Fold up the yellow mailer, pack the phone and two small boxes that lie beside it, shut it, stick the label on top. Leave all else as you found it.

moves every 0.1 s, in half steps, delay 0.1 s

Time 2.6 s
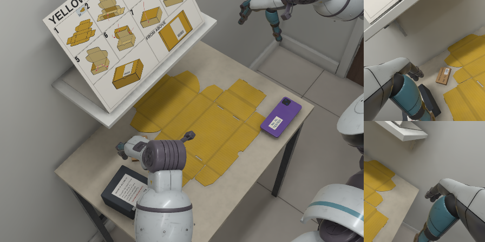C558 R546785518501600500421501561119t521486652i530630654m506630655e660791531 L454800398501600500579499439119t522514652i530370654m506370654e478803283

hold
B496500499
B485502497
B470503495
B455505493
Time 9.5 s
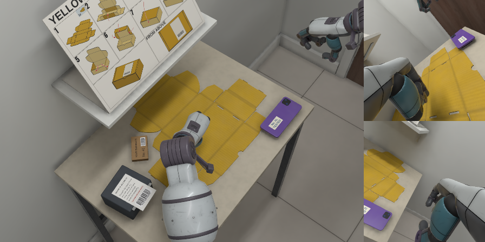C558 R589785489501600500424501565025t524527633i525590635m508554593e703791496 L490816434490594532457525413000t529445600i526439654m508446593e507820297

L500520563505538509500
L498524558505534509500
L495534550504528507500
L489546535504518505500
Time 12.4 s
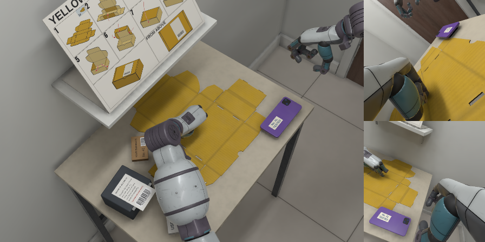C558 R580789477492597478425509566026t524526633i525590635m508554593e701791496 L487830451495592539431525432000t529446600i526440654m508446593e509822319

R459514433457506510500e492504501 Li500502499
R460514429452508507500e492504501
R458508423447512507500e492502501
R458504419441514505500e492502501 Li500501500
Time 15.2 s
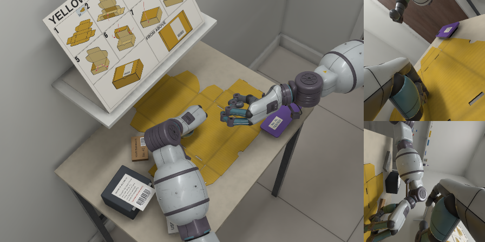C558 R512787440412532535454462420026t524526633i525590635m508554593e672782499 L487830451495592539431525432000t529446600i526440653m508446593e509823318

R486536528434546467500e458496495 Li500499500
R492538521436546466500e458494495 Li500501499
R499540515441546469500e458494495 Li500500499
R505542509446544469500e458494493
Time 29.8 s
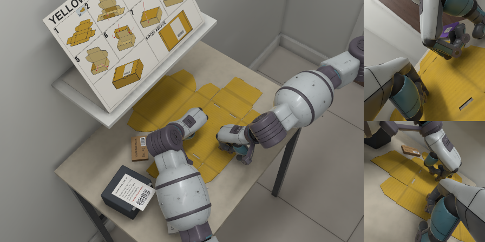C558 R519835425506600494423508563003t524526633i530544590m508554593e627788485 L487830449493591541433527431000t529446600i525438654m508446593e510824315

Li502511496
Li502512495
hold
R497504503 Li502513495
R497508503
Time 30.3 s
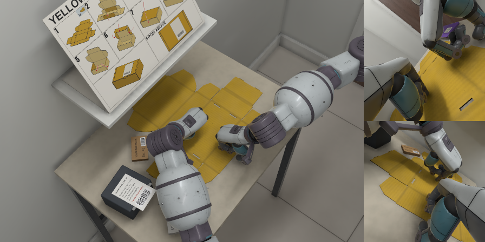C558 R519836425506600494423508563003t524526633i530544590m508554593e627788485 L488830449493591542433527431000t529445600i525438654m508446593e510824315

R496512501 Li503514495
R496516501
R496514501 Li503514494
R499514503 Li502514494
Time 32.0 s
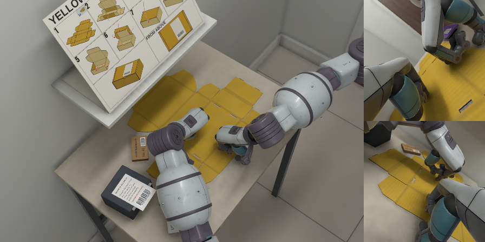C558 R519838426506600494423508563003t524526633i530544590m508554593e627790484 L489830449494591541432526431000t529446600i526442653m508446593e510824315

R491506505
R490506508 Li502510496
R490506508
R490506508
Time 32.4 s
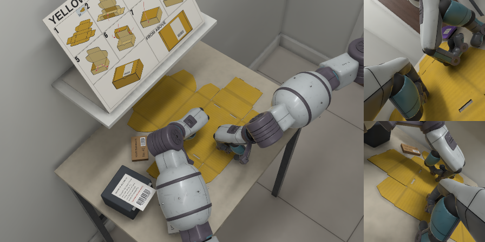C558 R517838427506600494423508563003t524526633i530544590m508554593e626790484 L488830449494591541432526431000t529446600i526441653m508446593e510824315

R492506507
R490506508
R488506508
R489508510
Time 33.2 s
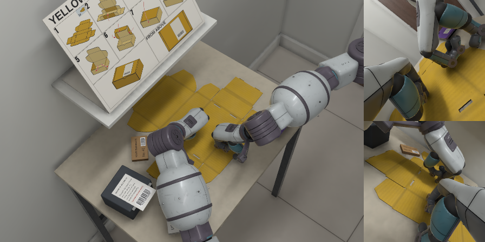C558 R516837427506600494423508563006t524523634i530544590m508554593e626790484 L488830449494591541432526431000t529446600i526441653m508446593e510824315

Li501509496
hold
hold
R490500508502500499500
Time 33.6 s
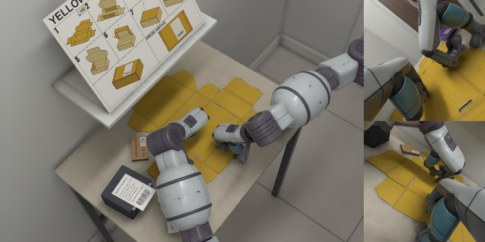C558 R517837427506600494423508563005t524524634i530544590m508554593e626790484 L489830449494591541432526431000t529446600i526441653m508446593e510824315

R487492511505500503500
R485484511506500506500
R487478511506500506500
R485478513506500506500
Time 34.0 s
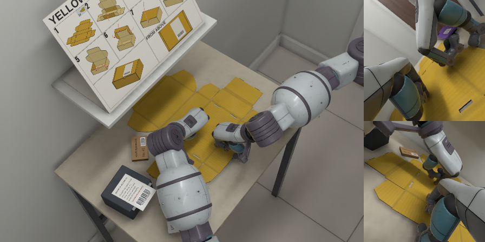C558 R516835428503600497423504563008t524521636i530544590m508554593e626789484 L489830449494591541432526431000t529445600i526441653m508446593e510824315

R485478513507502508500
R484480514507502508500
R482480514507500508500
R478482518507500508500e499482503
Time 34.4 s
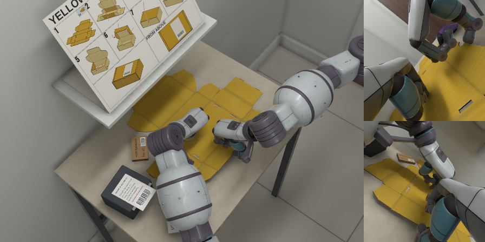C558 R515830429498600502423497563009t525520636i530544590m508554593e626787484 L488830449494591541432526431000t529445600i526441653m508446593e510824315

R479484520506502506500 Li502510496
R480492517504502505500
hold
R487510513
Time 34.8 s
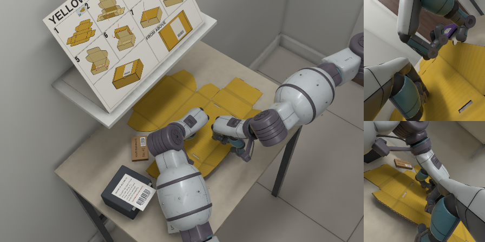C558 R513826430494600505423492563009t524520636i530544590m508554593e625784485 L488830449493591541432526431000t529445600i526441653m508446593e510824315

hold
L496544499i502510496
R496516506500500500500
R508524497499500496500
R516534491496500495500 Li502512495
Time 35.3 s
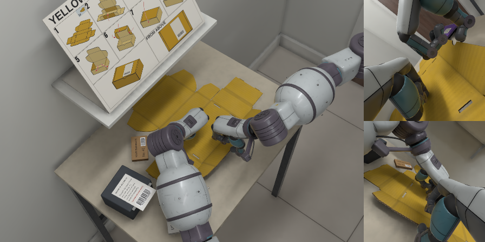C558 R513826430494600505423492563008t524521635i530544590m508554593e625784485 L488830449493591541432526431000t529445600i526440654m508446593e510824315

R515538489496500493500
R515542487494500494500 L498542501
R510544491494500494500e501516496
R501538497496500493500 Li502511495
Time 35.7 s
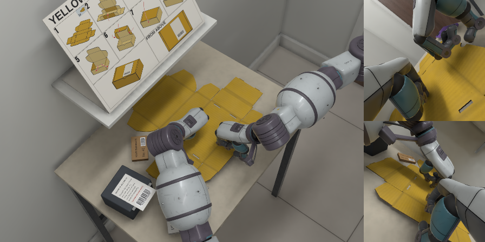C558 R517833427498600502423497563004t524525633i530544590m508554593e627789485 L488830449494591541432526431000t529445600i526441653m508446593e510824315

R487524511
R482508514503500503500 Li502511495
R483492512509500514500 Li503513494
R490484508515500520500 Li503514494
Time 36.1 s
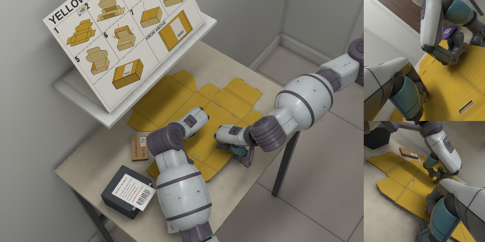C558 R517837428500600501423499563004t524525633i530544590m508554593e627790484 L488830449494591541432526431000t529445600i526442653m508446593e510824316

R492480507521500525500e506492504
R491480505524500528500e504492505 Li497510495
R491480505525500530500e503494503 L491546492
R491480505524500528500e505500503 L489542493i497504498
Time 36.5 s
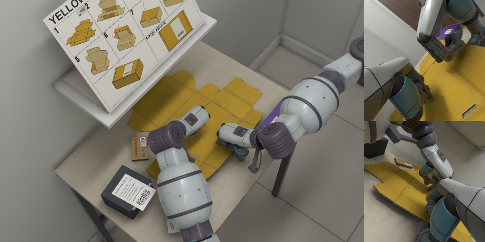C558 R515832429483598514425478562004t525525634i530544590m508554593e628789485 L489829450494591540432526431000t529446600i531450650m508446593e510824316

R489480506524500528500e503500501 Li500506497
R490482508522500529500e502504499 Li501506497
R490482508523500530500e499504498 Li501505497
R493484517521502525500e508500506 Li500505498
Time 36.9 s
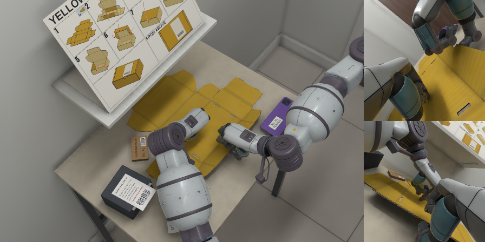C558 R513827430464588530431453556005t524524634i530544590m508554593e628789485 L489830448494592540432525431000t529446600i528449650m508446593e510824315

R499488534514502516500e521494512 Li500504498
R506492555507502508500e542488524
R511494570e554486529 Li500504498
R512496576e561484531 L490540508i500503498
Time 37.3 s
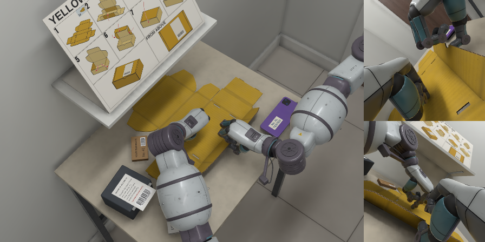C558 R513823435453579539439438550005t525524634i530544590m508554593e632788487 L489830448494592540432525431000t529447600i527448650m508446593e510824315

R512496574e562482528
R510496575e561482526 Li499501499
R507498578e561484524 L489540504i499501500
R500506578497500497500e552486518
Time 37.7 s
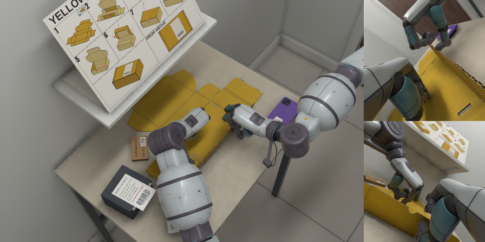C558 R517821449452578540440438550005t525524634i530544590m508554593e644785493 L489830448494592540432525431000t529446600i528450649m508446593e510824316

R489512575496500493500e541482516 L489542504
R476522569490500489500
R463536561486500482500 Li499501499
R474528536 Li499501499
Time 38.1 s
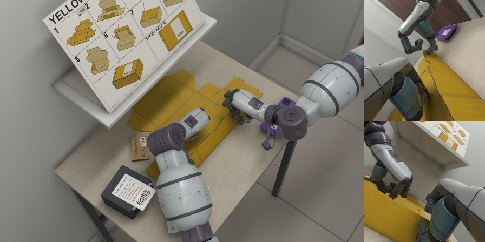C558 R517821462455581538438442552004t525525633i530544590m508554593e651782496 L489830448494592540432525431000t529446600i527449650m508446593e510824315

R506502500500500500500e509496503 Li498500500
R534478476e521492508
R546474466499498498500e524482509
R537474479491492486500e529468511 Li498499500
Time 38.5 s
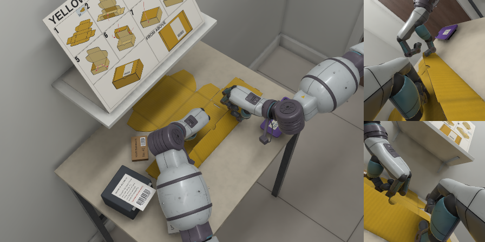C558 R518821463458583536436445553003t525526633i530544590m508554593e653781496 L489830448494592539432525431000t529446600i527449650m508446593e510824315

R518472503485482480500e540452514 Li498499500
R502472525484474476500 Li497498500
R492474532484468476500
R487486536486466477500
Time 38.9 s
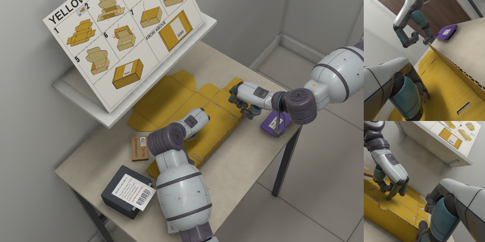C558 R524814461463589526426455549003t524525633i530544590m508554593e660773499 L489830448494592540432525431000t529446600i527449650m508446593e510824315

R481498538491464480500
R480508540494462483500 Li497498501
R478510543495460485500e515464501 Li498499501
R477510545494460483500
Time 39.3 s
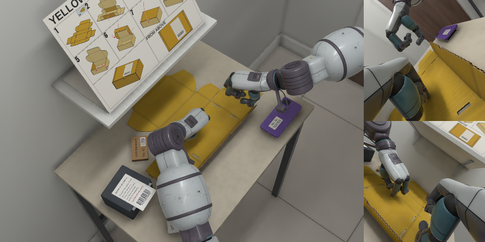C558 R522812467472595514410469532003t524526633i530544590m508554593e666766500 L489830448494592540432525431000t529446600i527448650m508446593e510824315

R476508544494460483500
R476510542493462485500 Li498498500
R476510544493462485500 Li497498500
R477510545495462485500 Li497498500
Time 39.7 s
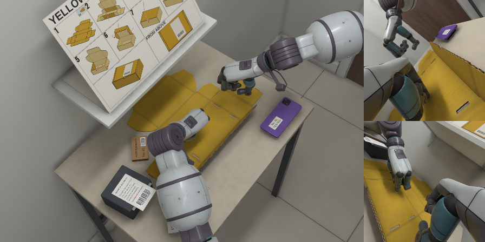C558 R519813474480598506402479507003t524526633i530544590m508554593e666759500 L489830447494592540432525431000t529447600i527447651m508446593e510824315

R475510544495462485500
R475512538498462486500
R475518533498462486500 Li497497501
R477524526500460487500 Li498498501
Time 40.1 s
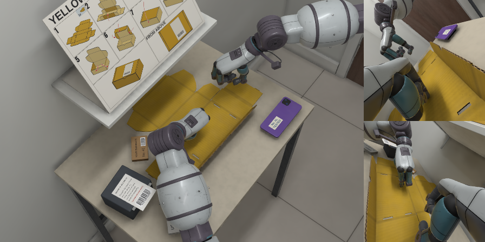C558 R516814482489599500402489482003t524526633i530544590m508554593e659760499 L489830448494592539432525431000t529446600i527448650m508446593e510824315

R478532522503460489500e441522486 Li498499501
R479538520505462490500
R478540518507462489500
R478540518507462489500
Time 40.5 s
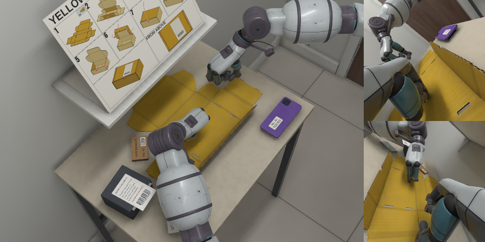C558 R513819486496600499410496456003t524526633i530544590m508554593e648765496 L489830448494592539432525431000t529446600i527448651m508446593e510824315

R478540516507462489500 Li497498500
R480542517504462488500 Li497497500
R478540518504462488500e427508465
R482544514505468490500e437508468 Li497497501
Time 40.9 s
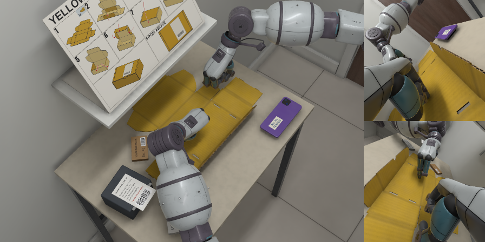C558 R510826489502600503425504433003t524526633i530544590m508554593e635770491 L489830448494592540432525431000t529446600i527448650m508446593e510824315

R486556509504482494500e464514480
R493552504
R496532506 Li498499501
hold
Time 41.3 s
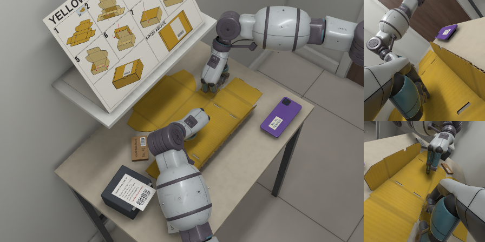C558 R508834491506600506436508423003t524526633i530544590m508554593e626772487 L489830448494592540432525431000t529445600i527448650m508446593e510824315

R495506504 Li498499500
hold
Li498499500
hold
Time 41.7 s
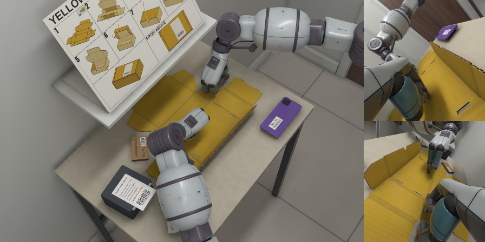C558 R508835491506600507436509424003t524526633i530544590m508554593e626773487 L489830448494592540432525431000t529446600i527448650m508446593e510824315

R495508504
R493510504
R494512506
Li498499500
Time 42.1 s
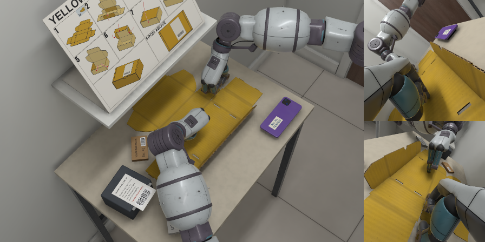C558 R508835491506600507436509424003t524526633i530544590m508554593e626773487 L489830448494592540432525431000t529446600i527448650m508446593e510824315

R495508504
hold
Li498500500
L491540505i499500500
L491538505i499501500
hold
L495536504i499501500
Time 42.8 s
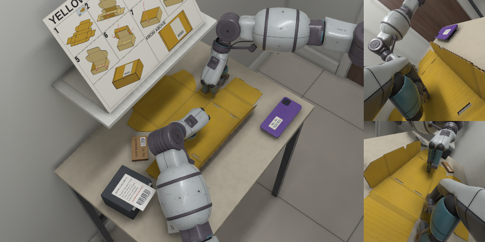C558 R508835491506600507436509424003t524526633i530544590m508554593e626773487 L489830448494592539432525431000t529446600i527449650m508446593e510824315

L499536504
L504536505
L508536504
L509534503i499499500
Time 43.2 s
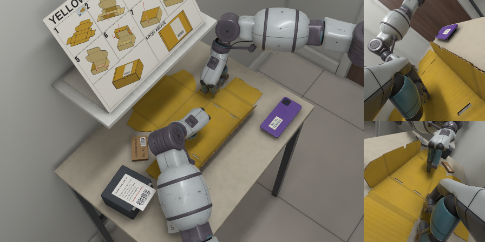C558 R508836491506600507436509424003t524526633i530544590m508554593e626773487 L489830448493592540432525431000t529446600i527450650m508446593e510824315

L509534503
Li498498501
hold
hold
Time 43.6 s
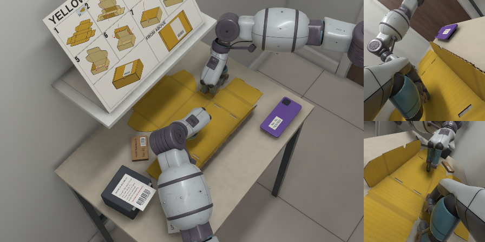C558 R508836491506600507436509424003t524526633i530544590m508554593e626773487 L490830448493592540432525431000t529446600i528451649m508446593e510824315

Li498496501
hold
R503506503 Li497496501
R507506502 Li497496502
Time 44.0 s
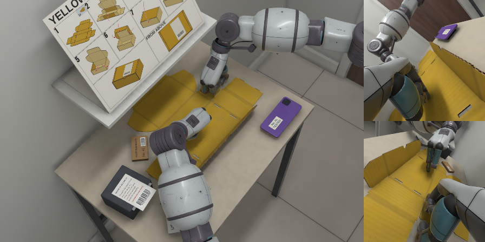C558 R508836491506600507436509424003t524526633i530544590m508554593e626773487 L490830448493592540432525431000t529446600i528450649m508446593e510824315

hold
hold
hold
hold
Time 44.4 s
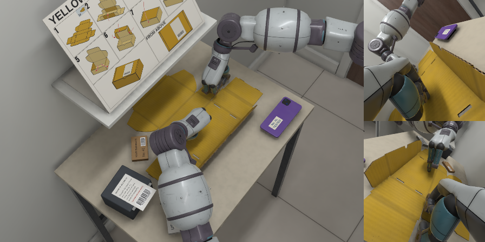C558 R509836491506600507436509424003t524526633i530544590m508554593e627773488 L490830448493592540432525431000t529446600i528450649m508446593e510824315

hold
hold
R498502501 Li497495502
R500500500
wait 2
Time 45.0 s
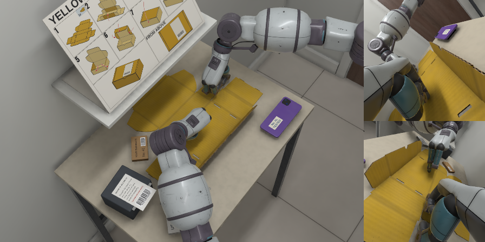C558 R509836491506600507436509424003t524526633i530544590m508554593e628773488 L490830448493592540432525431000t529446600i528450649m508446593e510824315

hold
Li497494502
R498508501
R498512501
R499516503
R497516503 Li497495503
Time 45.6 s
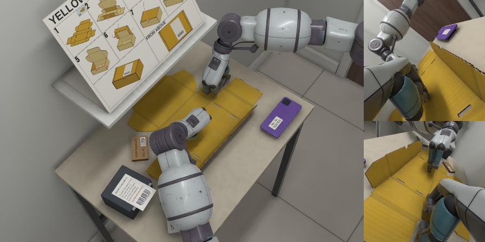C558 R509836491506600507436509424003t524526633i530544590m508554593e628773488 L490830448493592540432525431000t529446600i528449649m508446593e510824315

R497516503
R496516501 Li498496502
R499504503
Li498496501
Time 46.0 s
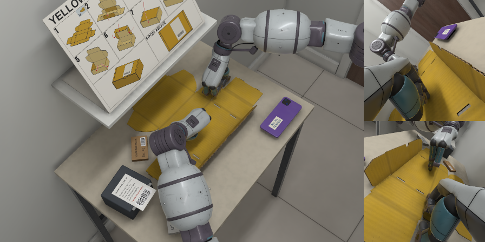C558 R509838491506600507436509424004t524525633i530544590m508554593e628774487 L490830448493592540432524431000t529447600i527449650m508446593e510824315

Li497495502
Li497494503
hold
Li497493502
